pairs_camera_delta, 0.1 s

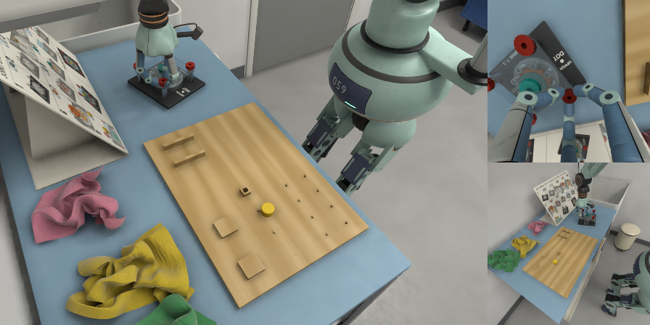R -196 -200 853, -6 63 77, -26 73 -63, 17, tips 0 -16 146, 16 7 145, -14 9 146. Base. Camera 606, 6 -64 -77

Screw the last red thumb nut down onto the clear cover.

position x=+0 y=-1 z=-1 rotation rx=-0.4 ry=+4.4 rz=+5.4 grip=-15 thumb thumb_x=+0 thumb_y=+18 thumb_z=-9 index index_x=-22 index_y=-10 index_z=-13 middle middle_x=+20 middle_y=-14 middle_z=-13 | base forward=+0 left=+0 turn_left=+0.0
